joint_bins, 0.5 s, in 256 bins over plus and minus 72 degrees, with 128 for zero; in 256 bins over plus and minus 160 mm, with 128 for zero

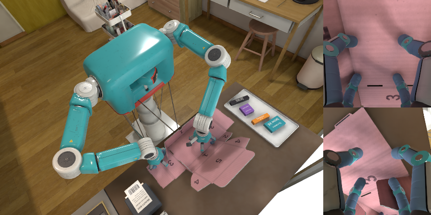R joints 79 62 -87 116 85 -64 -31, 407 -207 790, 1 13 -99, -19 97 13, 58, tips 0 -36 123, 36 0 123, 0 36 123, -36 0 123. L joints 99 19 -104 74 105 -62 111, 487 21 775, 1 1 -100, -75 -66 -2, 80, tips 0 47 123, 45 0 123, 0 -47 123, -47 0 124. Torso joints 364. Base. Camera 741 -309 1739, -49 28 -82, 66 74 -14

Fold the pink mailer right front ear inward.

126 126 130 149 102 124 223 117 128 128 128 128 128 128 128 127 128 128 128 128 128 128 128 128 128 128 128 162 128 129 127 130 128 127 128 128 128 128 128 127 128 128 128 128
